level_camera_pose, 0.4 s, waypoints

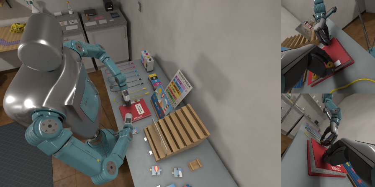R -78 981 491, 5 86 51, 9 -51 86, 0, tips 16 45 123, 25 52 126, 6 53 126. L -104 973 615, 1 100 0, -51 1 86, 18, tips 15 -30 124, 24 -63 125, 6 -63 124. Base. Camera 1020, 1 80 59, 100 -1 0
R480745373505586551509449586000t500500500i500500500m500500500 L474743404501600500449501586018t500500500i500500500m500500500 B500500500

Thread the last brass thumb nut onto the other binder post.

R480748372505587550509450586000t503522489i495484494m498484491 L474743404501600499449501586004t501489497i499504499m500504498
